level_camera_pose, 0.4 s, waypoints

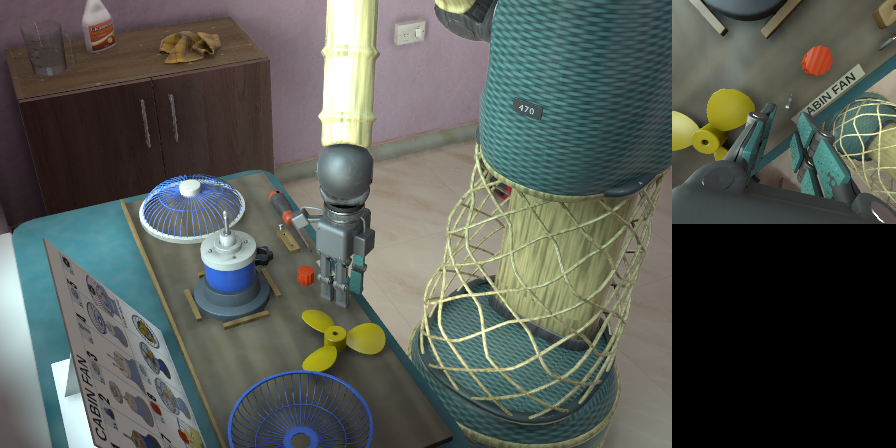R 25 816 934, 0 100 1, 55 -1 84, 30. Camera 864, 1 59 81, 100 -2 0
R506704483500600501555499584030

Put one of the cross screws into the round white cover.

R506709484500600501552499585030
